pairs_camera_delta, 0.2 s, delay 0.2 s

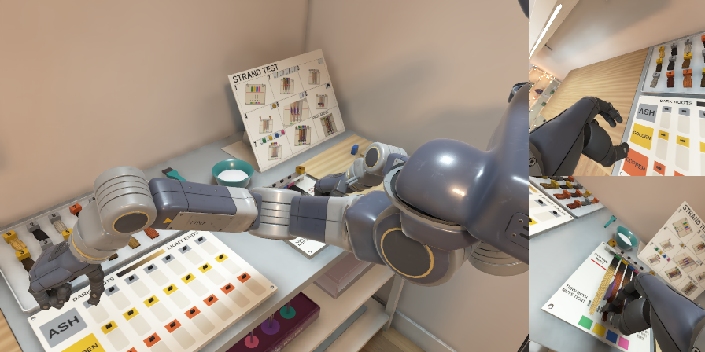R 152 95 1017, -3 83 56, -67 -44 60, 2, tips 15 34 124, 17 57 126, 7 45 63, -10 43 56, -22 42 51. L -294 190 645, -3 83 56, 100 3 0, 36, tips 16 -21 124, 24 -72 126, 6 -72 125, -10 -40 66, -22 -39 60. Base. Camera 692, 3 -83 -56

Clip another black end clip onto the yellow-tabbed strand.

R: position x=+0 y=+8 z=+5 rotation rx=+0.0 ry=+0.0 rz=-0.1 grip=-2 thumb thumb_x=+3 thumb_y=+18 thumb_z=-6 index index_x=+3 index_y=-17 index_z=-6 middle middle_x=+0 middle_y=+0 middle_z=+0 ring ring_x=+0 ring_y=+0 ring_z=+0 little little_x=+0 little_y=+0 little_z=+0 | L: position x=+0 y=+0 z=+0 grip=+1 thumb thumb_x=+0 thumb_y=+0 thumb_z=+0 index index_x=+0 index_y=+0 index_z=+0 middle middle_x=+0 middle_y=+0 middle_z=+0 ring ring_x=+0 ring_y=+0 ring_z=-1 little little_x=+1 little_y=-1 little_z=+0 | base forward=+0 left=+0 turn_left=+0.0
